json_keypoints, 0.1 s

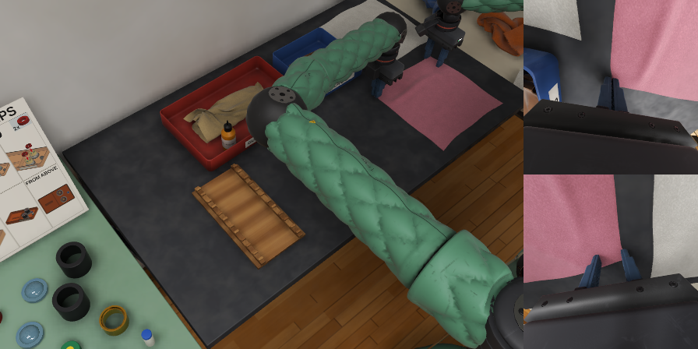R 737 -464 14, 0 0 -100, 100 0 0, 36. L 745 -234 14, -4 0 -100, -100 0 4, 2. Base. Camera 106 683 1091, 46 -37 -81, -62 -78 0
{"right": {"points": [736.1, -464.1, 133.6, 708.6, -464.2, 13.4, 764.7, -464.2, 13.7]}, "left": {"points": [749.8, -234.0, 133.4, 733.8, -234.2, 14.0, 755.4, -234.1, 13.0]}, "base": [0.0, 0.0, 0.000]}

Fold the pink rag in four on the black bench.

{"right": {"points": [734.8, -464.7, 129.7, 712.4, -464.6, 9.5, 758.6, -464.7, 9.8]}, "left": {"points": [750.2, -234.3, 132.1, 733.5, -234.4, 12.7, 756.4, -234.3, 11.7]}, "base": [0.1, 0.0, 0.000]}
